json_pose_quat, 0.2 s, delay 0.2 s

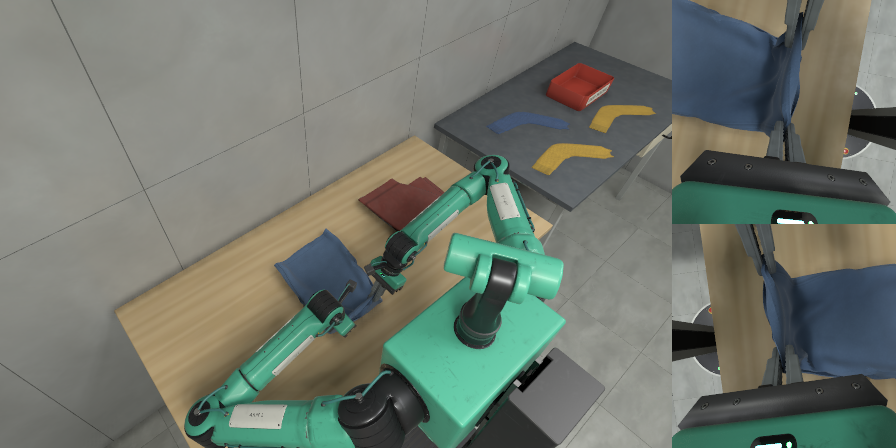R 394 -75 122, 5 37 -93, 100 3 7, 6. L 386 56 120, 8 -37 -93, -100 -3 -7, 4. Base. Camera -88 454 1287, 51 -41 -76, -63 -78 -1
{"right": {"position": [0.394, -0.075, 0.122], "rotation": [0.111, -0.678, -0.709, -0.156], "gripper": 0.006}, "left": {"position": [0.386, 0.056, 0.120], "rotation": [0.107, 0.699, -0.688, 0.160], "gripper": 0.004}, "base": [0.000, 0.000, 0.000]}

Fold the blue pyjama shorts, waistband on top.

{"right": {"position": [0.443, -0.075, 0.153], "rotation": [0.111, -0.678, -0.709, -0.155], "gripper": 0.004}, "left": {"position": [0.435, 0.056, 0.151], "rotation": [0.111, 0.701, -0.688, 0.154], "gripper": 0.000}}
